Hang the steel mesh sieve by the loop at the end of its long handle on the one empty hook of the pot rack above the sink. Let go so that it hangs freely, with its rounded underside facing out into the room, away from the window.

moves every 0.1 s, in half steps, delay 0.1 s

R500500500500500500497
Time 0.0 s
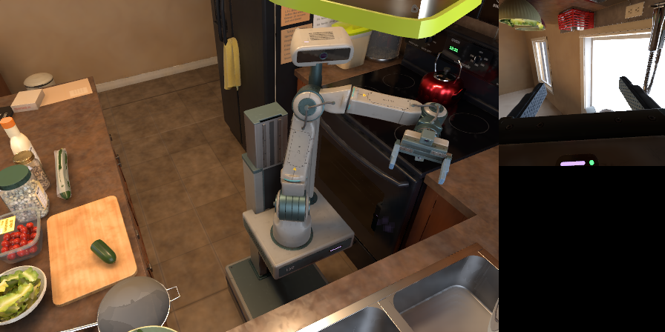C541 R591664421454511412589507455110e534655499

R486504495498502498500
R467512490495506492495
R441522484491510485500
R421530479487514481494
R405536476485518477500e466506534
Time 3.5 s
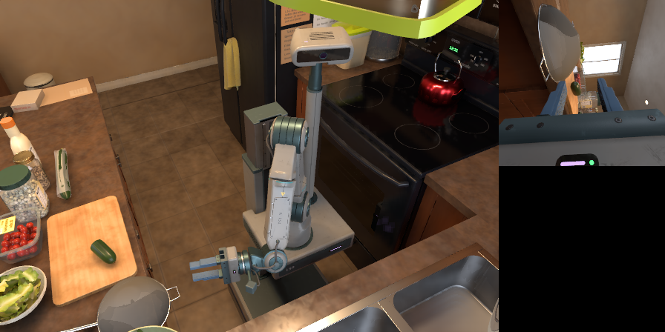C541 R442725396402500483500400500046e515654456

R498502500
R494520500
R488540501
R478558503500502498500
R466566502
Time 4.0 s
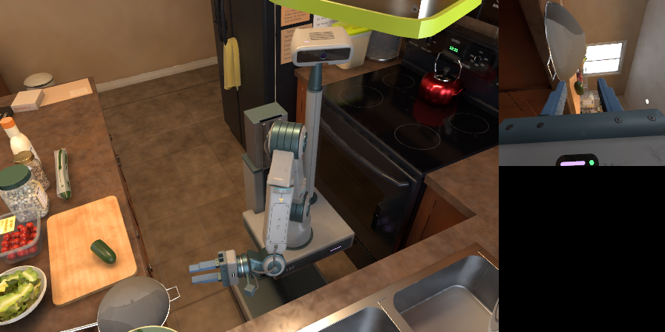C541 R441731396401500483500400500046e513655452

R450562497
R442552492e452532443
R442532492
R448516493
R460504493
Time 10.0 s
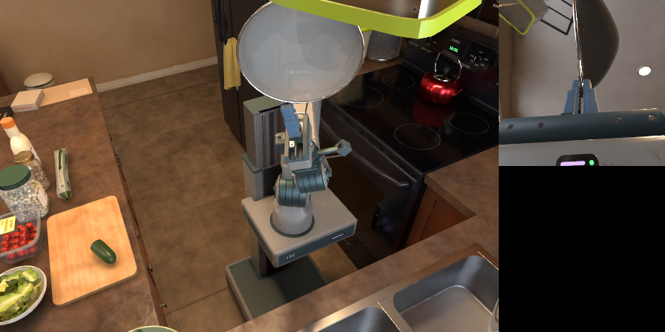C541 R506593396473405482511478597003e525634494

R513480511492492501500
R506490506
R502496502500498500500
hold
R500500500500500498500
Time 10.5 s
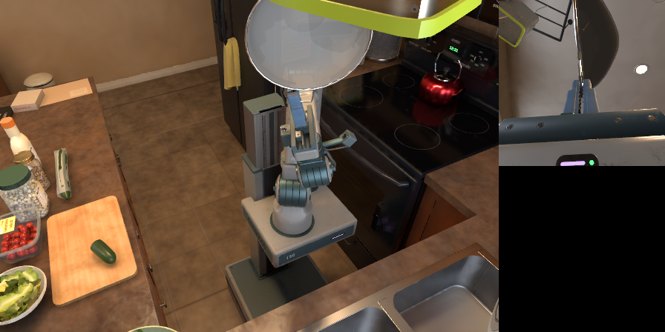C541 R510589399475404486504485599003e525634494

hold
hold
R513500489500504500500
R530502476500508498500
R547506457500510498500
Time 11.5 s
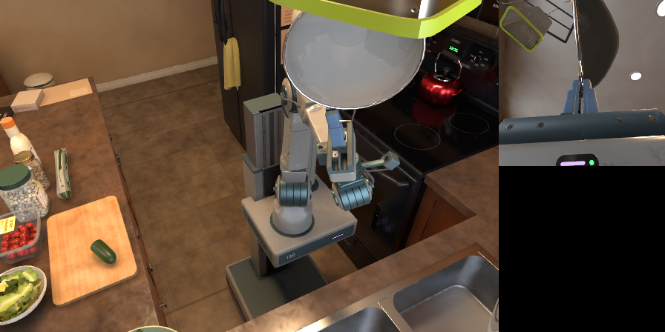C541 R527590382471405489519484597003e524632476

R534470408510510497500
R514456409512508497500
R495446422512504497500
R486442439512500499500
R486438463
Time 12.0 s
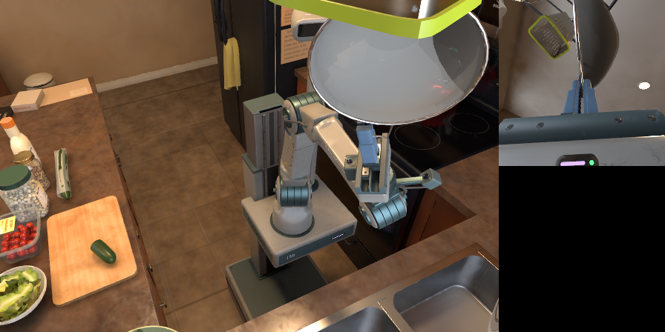C541 R532581360467407483525474593003e524635454

R489436479504498500500
R495440492
R498448500500500500500
R500460504498500500500
R500474502
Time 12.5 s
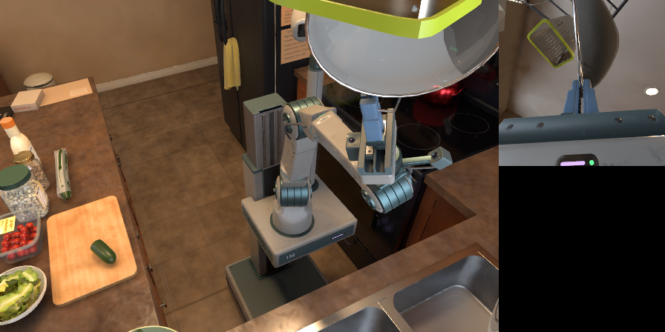C541 R531566356467408480525472593003e524636450

R500486502
hold
hold
hold
hold
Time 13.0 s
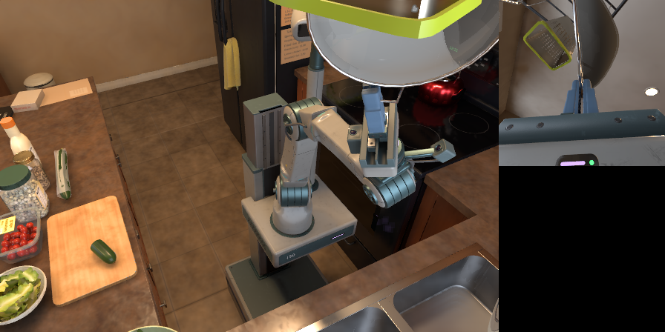C541 R531564356468407481525472593003e524636449

R498500498498500500500
R498500494496500500500
R501502490496500502500
R501502488496500502500
R501500492496500502500
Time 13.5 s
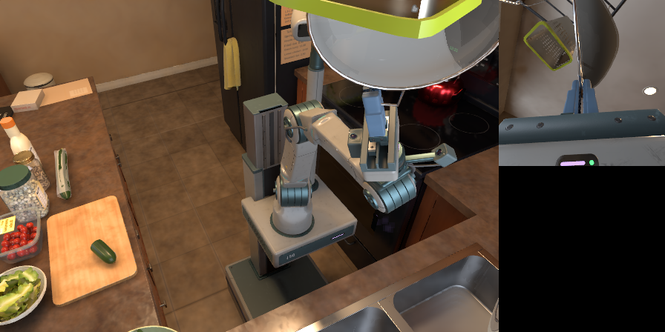C541 R531564354468407482525474593003e524637447

R501500490496500500500
R501502488496500500500
R501502490496500502500e511506483
R499502490496500502500e515506485
R501500492494500502500e513506485
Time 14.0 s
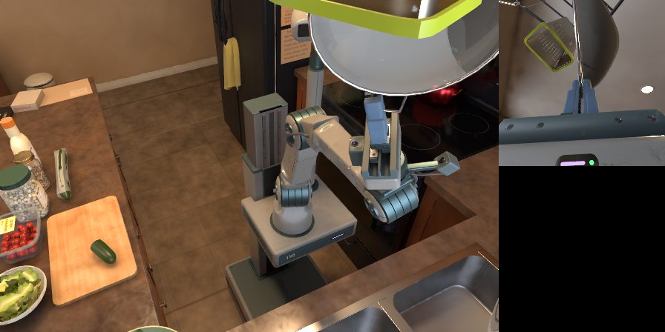C541 R531565352469406486525478594003e525639443

R499500490e509508481
R497500488496500502500e507508482
R499500490496500502500e509508481
R499500490494500502500e509508481
R499500492494500500500
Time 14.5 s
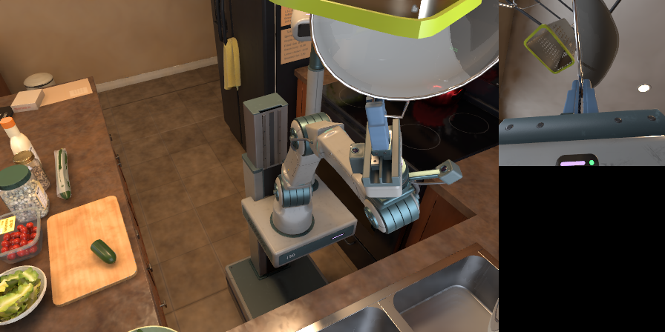C541 R531565349470405491525483595003e528641438

R497502490494500500500
R497500492494500502500
R497502490496500502500
R497502492496500502500
R498504494494500502500
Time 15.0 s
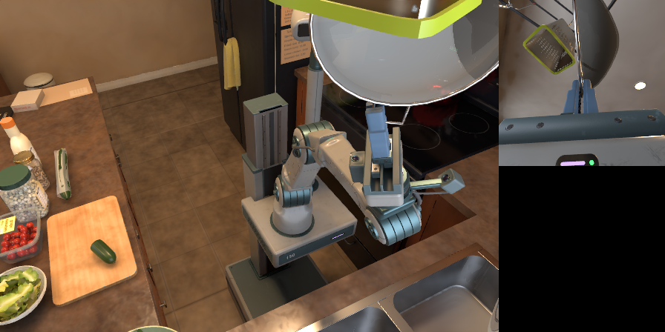C541 R531565346471404495525488596003e529643433

R498508496494500502500
R500510498
R500510502496500500500e512502499
R500510502e514502501
R502512502e512500503
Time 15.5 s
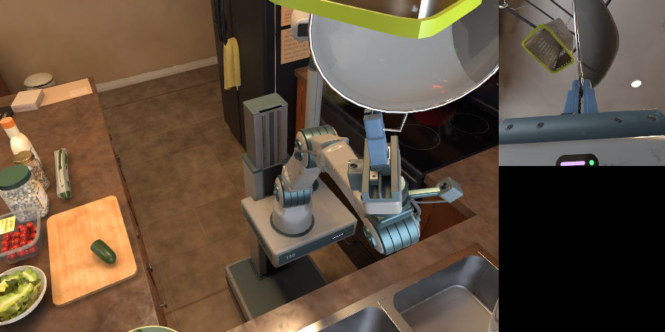C541 R530568346472404500525493596003e530645430

R500512502500500500500e508498505
R500510506e508496505
R502510504498500500500e508498505
R502510502e506498504
R500510502e506498504
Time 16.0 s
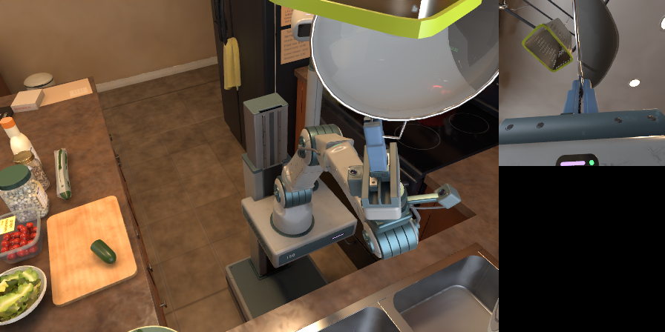C541 R531571347473404501525494597003e532645432

R498510502e508500505
R500498500
R500498496
hold
hold
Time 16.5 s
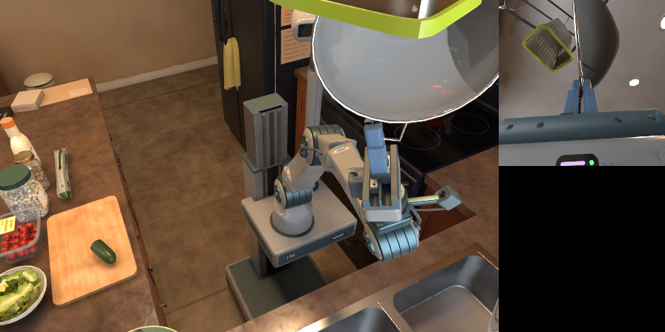C541 R531571347473404501525494597003e534645432

hold
hold
R500500502500500500540
hold
hold
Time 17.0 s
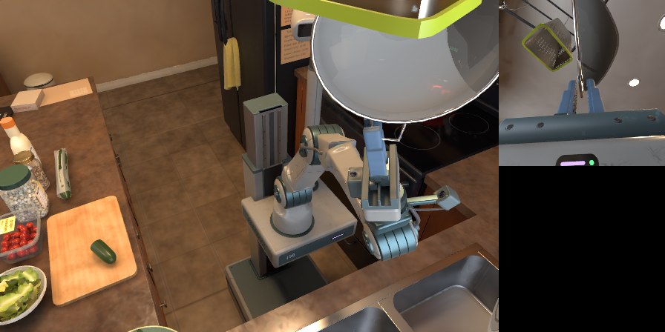C541 R531571347473404501525494597030e534645432

hold
R500502500500500500516
R504514500
R510534499500500500516
R516558505e515494515
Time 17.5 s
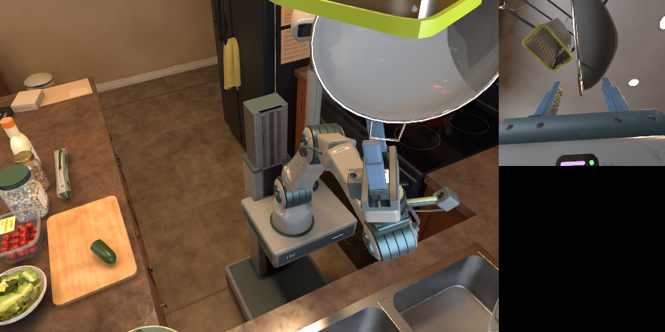C541 R531573347473404501525494597073e534644432

R519574515500500500516e524490526
R520572537e525484542
R514564555500500500512e513478553
R506548567
R502536566498500500506
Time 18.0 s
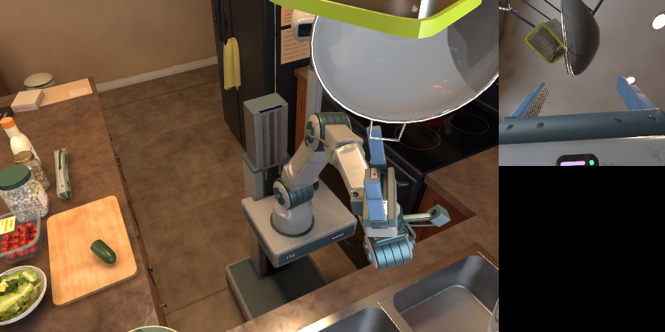C541 R535590355473404500525493597104e538641441

R502526556
R503518542
R500510526
R499504510
hold
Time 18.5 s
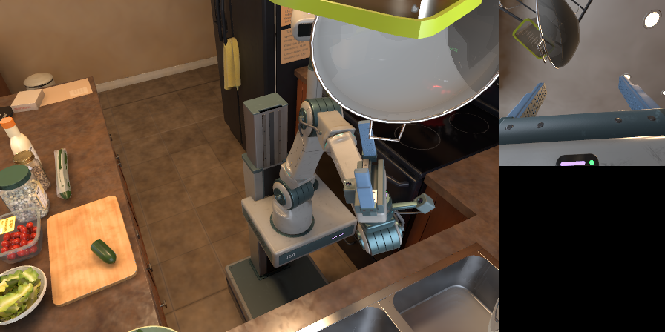C541 R536595367473404501525494597110e534637451

hold
hold
hold
hold
hold
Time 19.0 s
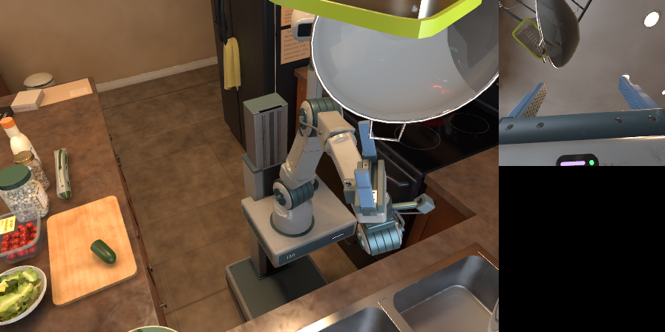C541 R536595367473404501525494597110e534637451

hold
hold
hold
hold
hold
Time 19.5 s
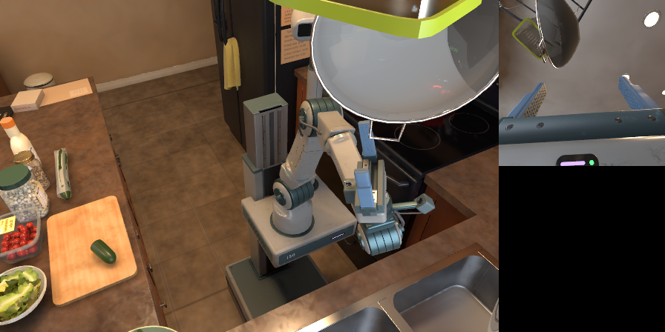C541 R536595367473404501525494597110e534637451

hold
hold
hold
hold
hold
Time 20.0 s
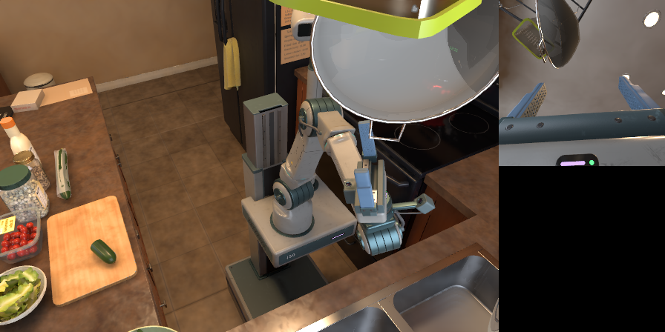C541 R536595367473404501525494597110e534637451

done
